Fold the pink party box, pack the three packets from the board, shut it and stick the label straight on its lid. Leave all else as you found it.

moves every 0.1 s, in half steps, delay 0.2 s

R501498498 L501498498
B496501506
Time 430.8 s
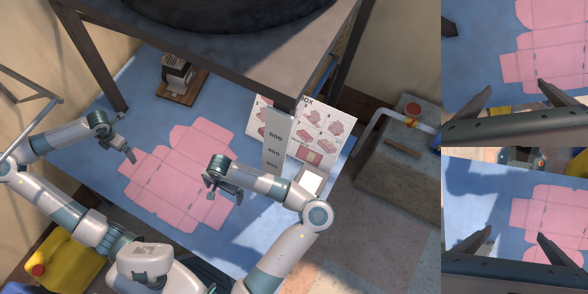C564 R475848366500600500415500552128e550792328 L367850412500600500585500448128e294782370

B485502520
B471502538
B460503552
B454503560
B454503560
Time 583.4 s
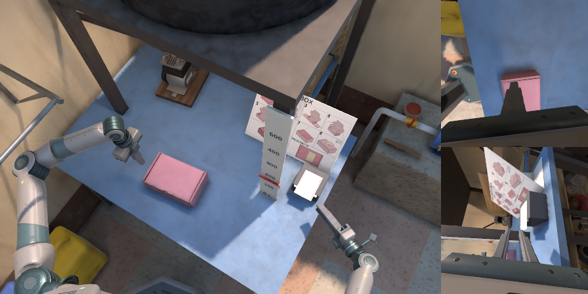C564 R566858356452517586508599485024e551823231 L389852404512599495543500590000e302801377

R499496498
hold
hold
R496494499 L496500499
hold
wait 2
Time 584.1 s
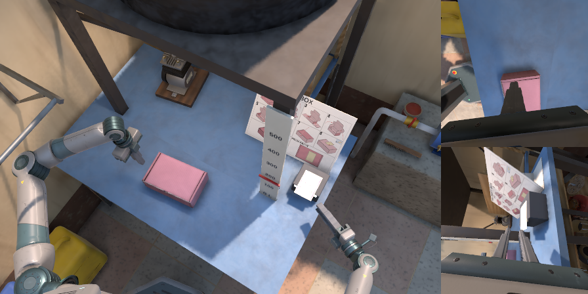C564 R566858356452517586508599485024e551823230 L389852404512599495543500590000e302801377

hold
R490518512
R483536522
R478552533500498500500
R477550537
R473542544
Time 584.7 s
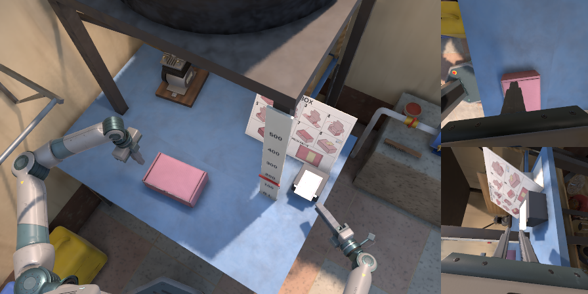C564 R565861358452517586508599485024e551824232 L389853404512599495543500590000e302801377

R467530549
R467518549
R471510544
R481504530
R490500514
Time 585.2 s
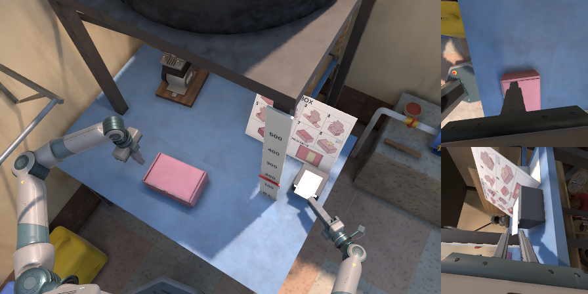C564 R559870368451517586508599486024e548832243 L389853404512599495543500590000e302801377

hold
hold
hold
R498498499500500500476
hold
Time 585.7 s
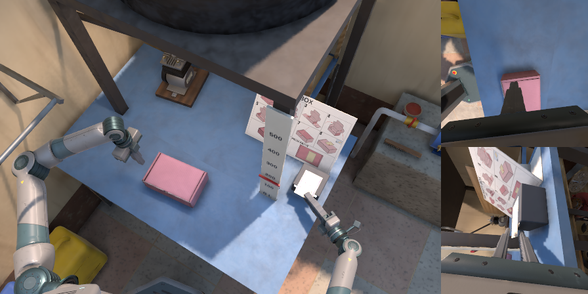C564 R558870371452517586508599485024e548832244 L389853404512599495543500590000e302801377

hold
hold
hold
hold
R494482492
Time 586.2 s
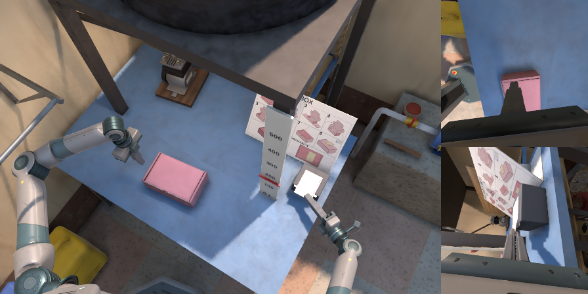C564 R558870371451516586508599486001e548832244 L389853404512599495543500590000e302801377

R490462485
R484436477
R485416471
R493404467
R502408457
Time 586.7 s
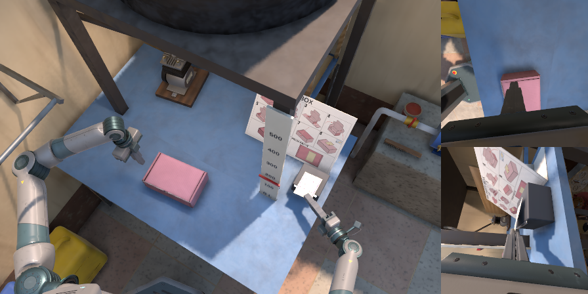C564 R556862368452517586508599485000e550827237 L389853404512599495543500590000e302801377

R488438430500498500500
R466476401
R436502388500496500500
R414510391498496499500
R394508412495496496500
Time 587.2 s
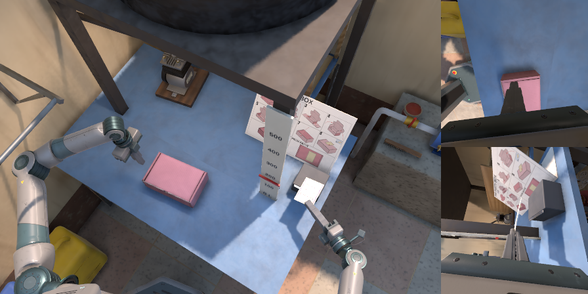C564 R552852353452517586509598485000e552816219 L389853404512599494543500590000e302801377

R378508432493496496500
R366504458493496496500
R359502477493496496500
R358500495493496496500
R359498508493496496500
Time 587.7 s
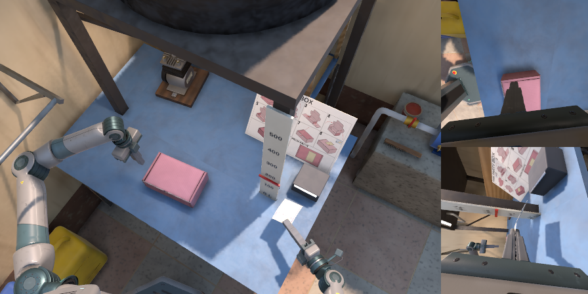C564 R530853340451522584511598481000e551805206 L389853404512599494543500590000e302801377

R361496521493496496500
R363494530
R371492536498496499500
R379494539502496501500
R384492542504496501500
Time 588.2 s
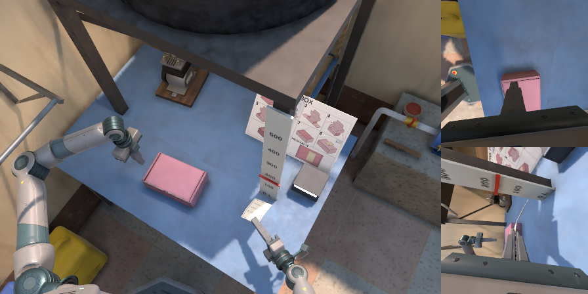C564 R500853343450527582514596477000e551807208 L389853404512599495543500590000e302801377

R381492545505496504500
R377492553507498504500
R374494558509498505500
R375496560511498505500
R376496563512496508500e476570628
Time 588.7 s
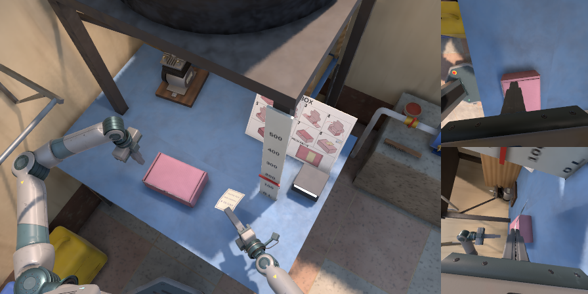C564 R472852355447522582512597481000e553813232 L389853404512599495543500590000e302801377

R376496565514498508500e466580628
R377498567514498510500e455582629
R399496555510498507500e458564606
R438498535e471540565
Re486518527
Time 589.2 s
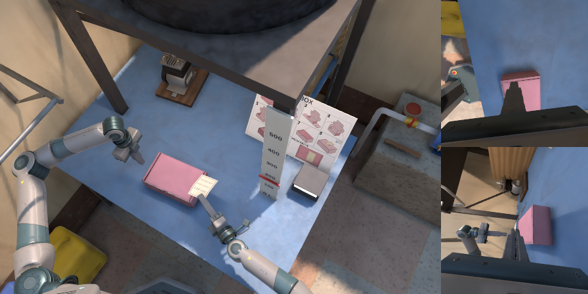C564 R446852369444512582507599490000e547827259 L389853404512599495543500590000e302801377

R494496500502500501500
R499498496
hold
hold
R460504524502500501500 L537502494
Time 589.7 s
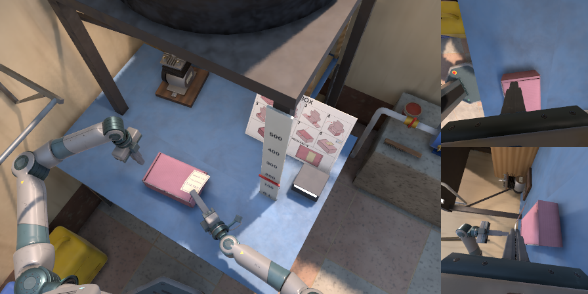C564 R443852371444510582506599492000e545830262 L389853404512599495543500590000e302801377

R422508549505500504500e454536589 L576504490
R394514568507500504500 L608508487499502502500
R398518567507500506500 L615510489
R425524545505500504500 L616508485501502502500
R456530523 L613506484
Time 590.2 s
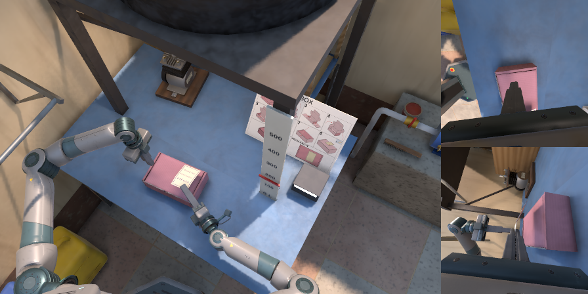C564 R431854379444507582504600495000e539835273 L401854403512599494543501590000e311801380

R483532508 L606504484
R494526500 L596504485
R497524495 L571504491
R496520491 L545510494502500501500
R495522488 L519544497506500510500e542510497
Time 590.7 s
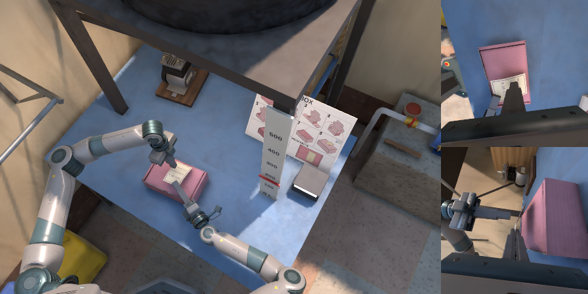C564 R423860384443504582503600496000e530845280 L426856400510599494544501590000e337802383

R494520490 L507576496510502517500e545520496
R495516495 L501580498510502517500
L501558498
L498532499
L496518499
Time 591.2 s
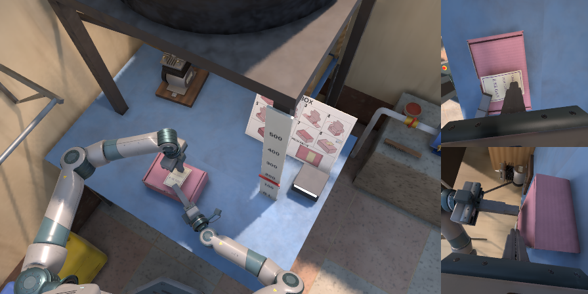C564 R422865382443505582503600496000e529849278 L428867400502600498544501590000e344805382

R499494498
R499488498500500500514 L498504499
R494486490
R491490481
R481494464
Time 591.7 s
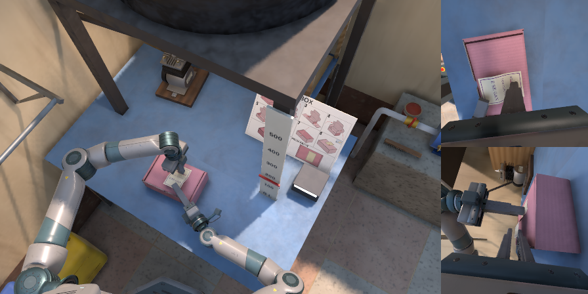C564 R422863382444505582503600496014e529848278 L428870400501600499544500590000e345807382

R483494451e508496494
R520494460493500494500e531462486
R566494479486500490500e556422478
R602494500481500486500e566392473
R608498514479500486500
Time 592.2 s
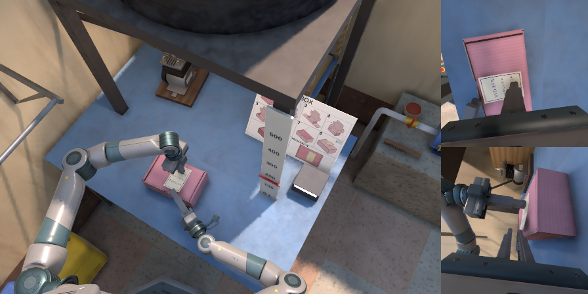C564 R422863375444507582504600494014e531847277 L428870400501600499544500590000e345807382

R595500537
R575504557
R546512550496500499500
R522518531
R506526510
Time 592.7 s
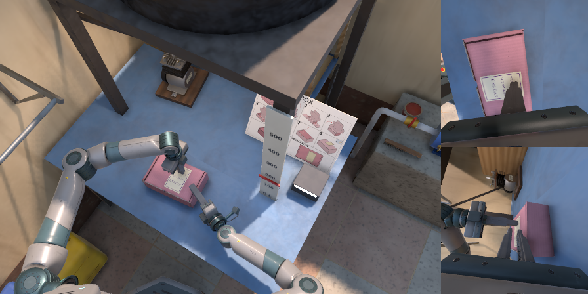C564 R443863383445520581511598484014e541829273 L428870400501600499544500590000e345807382

R499530502
R498528499
R499530498
hold
R500526500
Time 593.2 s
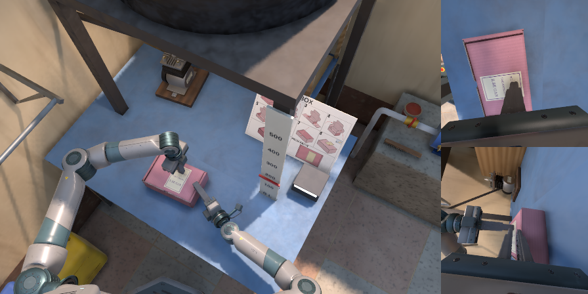C564 R444866384444519581511598485011e540832272 L428870400501600500544500590000e345807382

R498526499494502498500
hold
hold
L488502476
L478504454
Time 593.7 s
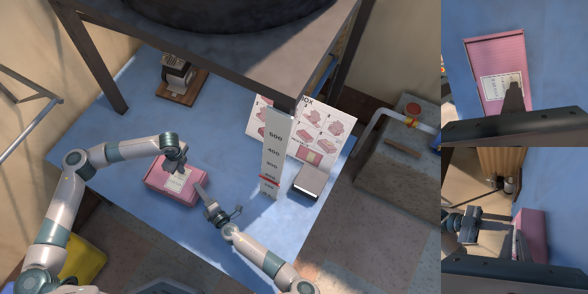C564 R444867384445517581511599487009e540835271 L428870400501600500544500590000e345807382

L468504437
L463504433
L463504431
L467502441e466500501
L484492489e489492501
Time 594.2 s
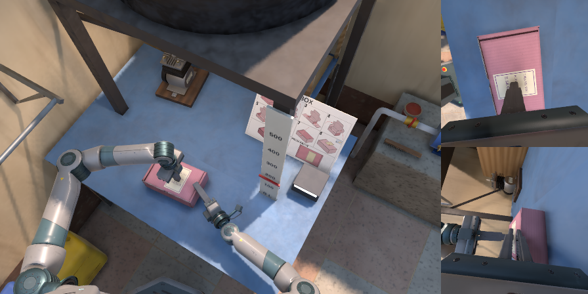C564 R444867384445517582511599487009e540836271 L424871390502600501545499590000e339808382

L500482544e506484502
L511480578e520482502
L512488582
L511496578
L509500571
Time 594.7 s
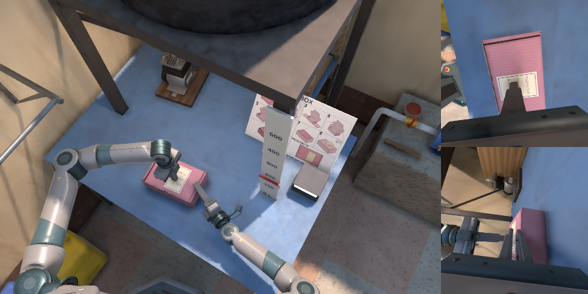C564 R444867384445517582511599487009e540836271 L422868393501600499544500590000e337807382

L508508552
L503516528
L491516489
L477510456
L465504432
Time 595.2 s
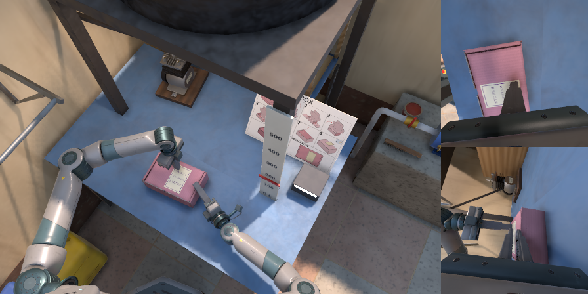C564 R444867384445517582511599487009e540836271 L424870404501600499544500590000e341807382

L460504422
L458504420e451506499
L468502431
L506492471
L550482516
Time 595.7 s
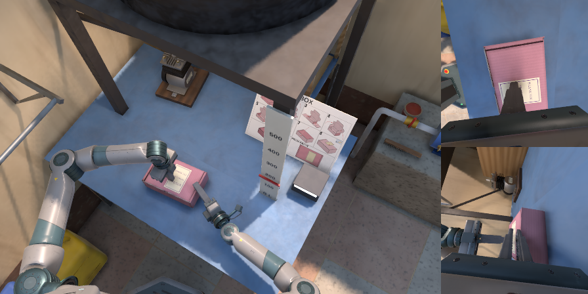C564 R444867384445517582511599487009e540835271 L416871389501600500544499590000e331808382

L576482546
L577490551
L572496547
L565500543
L547508534
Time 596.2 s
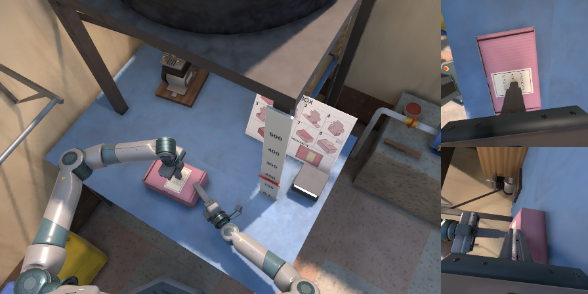C564 R444867384445517582511599487009e540836271 L429868395501600499544501590000e345807382

L524516519
L496516486
L477510456e468506503
L465504432
L459504424
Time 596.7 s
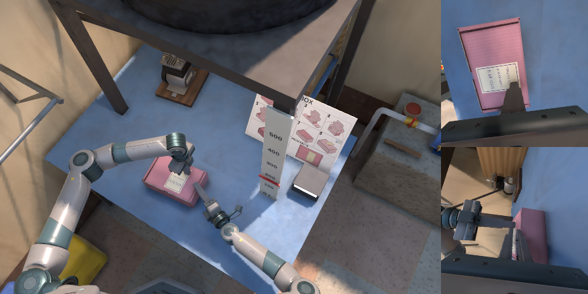C564 R444867384445517582511599487009e540836271 L434870397501600499544500590000e351807381

L460504422
L462504427
L473502447
L485502473
hold
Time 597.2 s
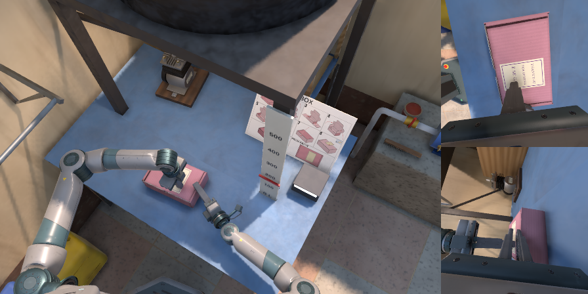C564 R444867384445517582511599487009e540836271 L426871381502600500545499590000e340809382

hold
hold
R498494499 L494476498
R501464498 L488450499500500500540
R507434498 L468428495
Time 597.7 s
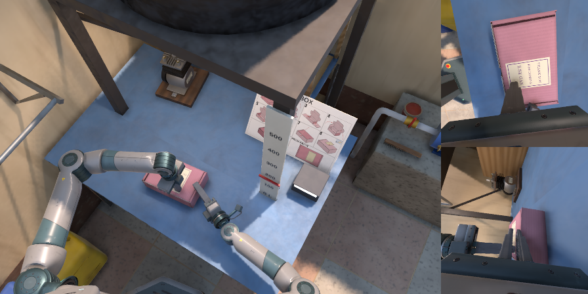C564 R444867384445517582511599487010e540836271 L426871380501600499544500590000e340809382

R518414497 L446418491500500500540e457452505
R537412494 L427416486500498500530e437450503
R554420494498500499540 L421414484
R568426496500500500540 L419416485
R568434496500500500540 L423422487e431434493
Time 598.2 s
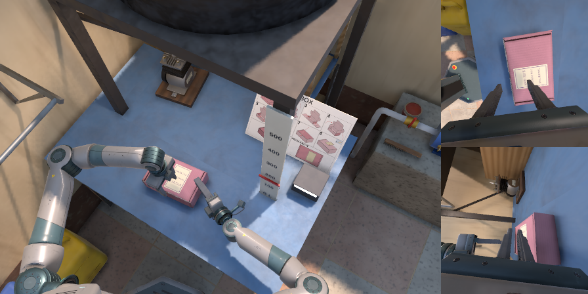C564 R450851384445520581511598483029e545817271 L415854378502600500544500590070e330799383

R549452497500500500516 L443444490e446442493
Le470462496
hold
hold
hold
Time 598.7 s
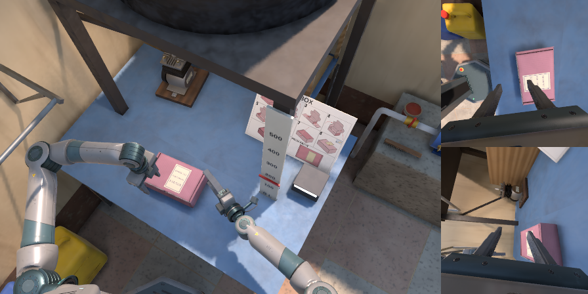C564 R459842383445520581511598483071e549809265 L404843376502600500544500590070e320790381

hold
hold
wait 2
R500502500
hold
hold
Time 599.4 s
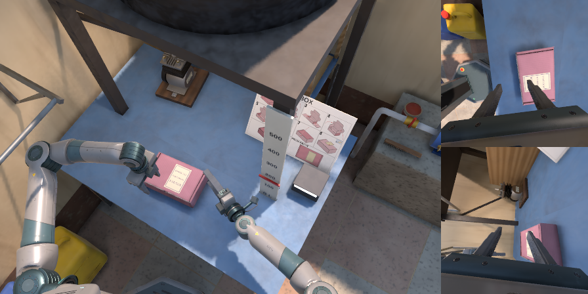C564 R459843383445520581511598483071e549809265 L404844377501600499544500590070e320790381

hold
hold
hold
hold
hold
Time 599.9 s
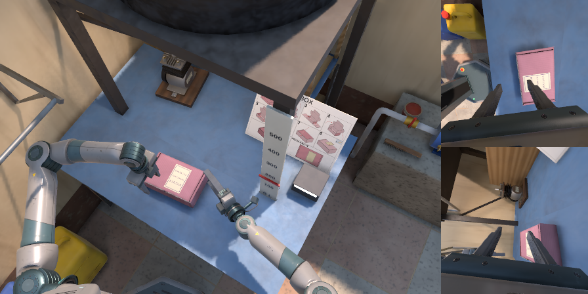C564 R459843383445520581511598483071e549809265 L405844377501600499544500590070e320790381

hold
hold
hold
hold
